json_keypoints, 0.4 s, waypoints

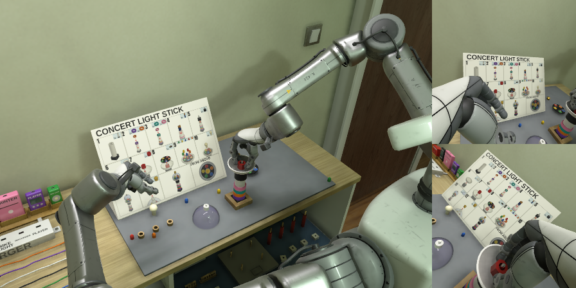R 604 -2 179, 6 3 -100, 97 25 6, 18, tips 16 33 134, 25 68 136, 7 66 135, -11 44 71. L 608 322 245, -11 -69 -71, -99 16 0, 13, tips 15 -30 134, 16 -71 135, 7 -47 80, -11 -43 71. Base. Camera -137 686 986, 64 -50 -59, -60 -80 3
{"right": {"points": [596.9, -5.6, 298.6, 585.3, -7.3, 177.6, 622.1, 2.3, 180.0], "thumb": [15.6, 32.8, 134.2], "index": [25.4, 67.7, 135.8], "middle": [6.5, 66.5, 135.3], "ring": [-10.7, 43.5, 70.8]}, "left": {"points": [622.0, 404.9, 330.8, 592.1, 324.3, 245.5, 624.8, 319.0, 245.5], "thumb": [15.2, -29.9, 133.8], "index": [16.3, -71.5, 135.2], "middle": [6.8, -46.9, 79.9], "ring": [-10.7, -43.3, 71.5]}, "base": [0.0, 0.0, 0.000]}

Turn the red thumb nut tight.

{"right": {"points": [597.6, 4.8, 298.6, 595.5, 6.0, 178.1, 613.7, -6.3, 179.7], "thumb": [17.6, 52.7, 127.7], "index": [24.0, 57.2, 132.1], "middle": [6.6, 57.9, 131.3], "ring": [-10.7, 43.5, 65.5]}, "left": {"points": [622.0, 406.2, 330.7, 592.3, 325.5, 245.5, 624.5, 320.2, 245.5], "thumb": [15.1, -29.5, 133.8], "index": [16.3, -70.8, 135.1], "middle": [6.6, -47.1, 79.9], "ring": [-10.6, -43.3, 71.1]}}
